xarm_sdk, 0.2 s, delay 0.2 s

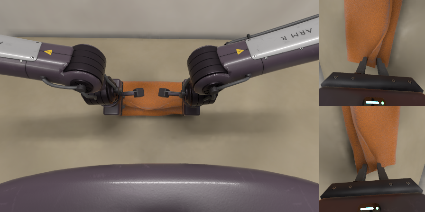R 420 -98 238, 41 0 -91, 91 0 41, 30. L 421 143 237, 41 -1 -91, -91 1 -41, 30. Base. Head 0 60. Camera 122 0 730, 49 0 -87, 0 -100 0
right.set_servo_cartesian([419.9, -97.9, 237.9, 155.8, 0.0, 89.8])
right.set_gripper_position(234)
left.set_servo_cartesian([421.2, 143.3, 237.5, -155.9, -0.1, -90.5])
left.set_gripper_position(229)
base.move(0.0, 0.0, 0.0)
head.move(0.0, 60.1)

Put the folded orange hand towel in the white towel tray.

right.set_servo_cartesian([421.3, -97.0, 237.1, 155.9, 0.0, 89.8])
left.set_servo_cartesian([423.0, 142.8, 237.7, -155.9, -0.1, -90.5])
base.move(-0.1, 0.0, 0.0)
head.move(-0.1, 60.2)
